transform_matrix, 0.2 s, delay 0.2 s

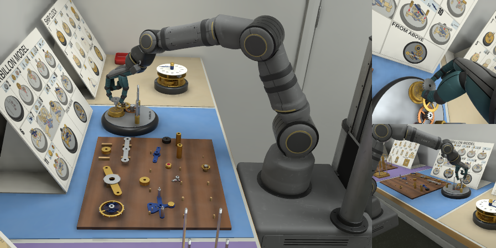R 535 -219 932, 4 8 -100, 88 -48 0, 14, tips 14 22 104, 13 58 105, 5 38 52. Base. Camera 426 936 1477, -8 -88 -47, -100 6 6
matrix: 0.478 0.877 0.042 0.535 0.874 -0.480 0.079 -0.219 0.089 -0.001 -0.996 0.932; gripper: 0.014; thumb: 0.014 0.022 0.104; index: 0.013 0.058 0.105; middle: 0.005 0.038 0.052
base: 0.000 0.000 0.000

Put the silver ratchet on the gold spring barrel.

matrix: 0.479 0.877 0.041 0.535 0.873 -0.481 0.080 -0.219 0.090 -0.002 -0.996 0.928; gripper: 0.000; thumb: 0.015 0.032 0.102; index: 0.014 0.047 0.103
